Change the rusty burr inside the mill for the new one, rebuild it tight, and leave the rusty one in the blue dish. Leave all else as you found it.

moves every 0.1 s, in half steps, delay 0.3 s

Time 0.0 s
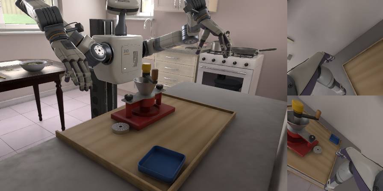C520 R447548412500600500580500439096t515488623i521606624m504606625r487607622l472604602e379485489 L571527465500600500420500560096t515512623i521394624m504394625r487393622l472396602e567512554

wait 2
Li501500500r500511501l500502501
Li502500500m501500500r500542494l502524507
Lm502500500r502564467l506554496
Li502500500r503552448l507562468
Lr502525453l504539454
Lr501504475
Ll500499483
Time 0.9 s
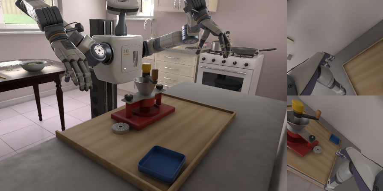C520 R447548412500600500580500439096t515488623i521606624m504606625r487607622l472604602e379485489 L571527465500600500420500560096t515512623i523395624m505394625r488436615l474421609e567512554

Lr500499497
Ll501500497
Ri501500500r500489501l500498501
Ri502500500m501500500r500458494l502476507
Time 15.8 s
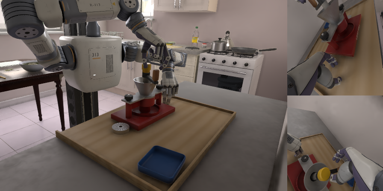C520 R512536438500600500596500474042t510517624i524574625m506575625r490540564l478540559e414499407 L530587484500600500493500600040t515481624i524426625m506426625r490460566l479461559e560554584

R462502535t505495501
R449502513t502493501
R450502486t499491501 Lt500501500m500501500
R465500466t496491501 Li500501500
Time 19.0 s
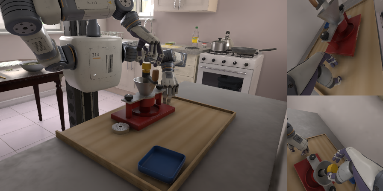C520 R506535445500600500596500474042t519517624i524574625m506575625r490540566l479539560e411497408 L530587484500600500493500600040t515480624i524426625m506426625r490460566l479461559e560554584

hold
hold
Rt500502500 Li500501500
Rt500502500
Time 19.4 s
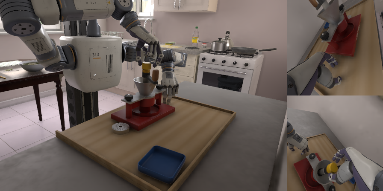C520 R505535444500600500597500474042t515517624i524574625m506575625r490540566l479539560e410497408 L530587484500600500493500600040t515481624i524426625m506426625r490460566l479461559e560554584

R503500498t500503500
hold
hold
hold
R508502478t500503500
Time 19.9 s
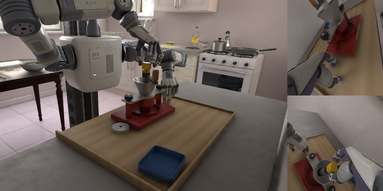C520 R505535444500600500597500474042t515518625i524574625m506575625r490540566l479539560e410497408 L530587484500600500493500600040t515481624i524426625m506426625r490460566l479461559e560554584

R516500462t500504500
R533500458 Lt500500501
R551502475t501507499e535498505 Li500502501
R557504504t503506499
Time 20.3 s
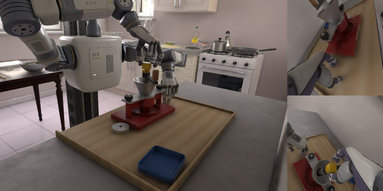C520 R506535442500600500597500474044t515516625i524574625m506575625r490540566l479539560e410497408 L530587484500600500493500600039t515480624i524426625m506426625r490460566l479461559e560554584

R547502527
R521502542 Lt500499500
R496502547t502498500
R471502538t500496500 Li500500499
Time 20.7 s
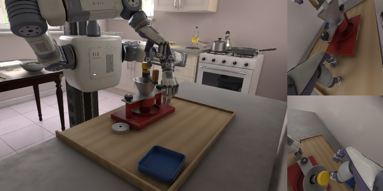C520 R515535439500600500597500474036t514523624i524574625m506575625r490540566l479539560e416498408 L530587484500600500493500600039t515481625i524427626m506426625r490460566l479461559e560554583

R453502522t500494501 Lt500499499
R449500494t498493501
R457502475t496494501e453506489
R473504473t495497500 Lt500501500
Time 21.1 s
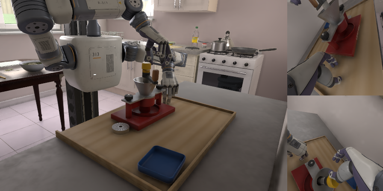C520 R513535447500600500597500474035t518525623i524574625m506575625r490540566l479539560e419496410 L530587484500600500493500600038t515480625i524426626m506426625r490460566l479461559e560554584

R487506487
R494506499t497501500
R494506502500504500500t500506500i500495500m500495500 Lm501499501
R497504500500520500500t501511500
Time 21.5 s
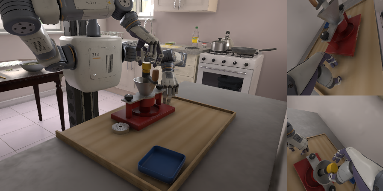C520 R505536444500600500596500474043t515517624i524574625m506575625r490540566l479539560e411496408 L530587484500600500492500600038t515480624i524427625m506427625r490460566l479461559e560554584

R499500498500534500500t502505500m500495500 Li500498501
R503500500498528501500t501505500i500495500m500495500
R503500500498506501500t501501500i500499500m501500500
R502502499501458502500t501510498i499496499m500497499r500500499l500500499
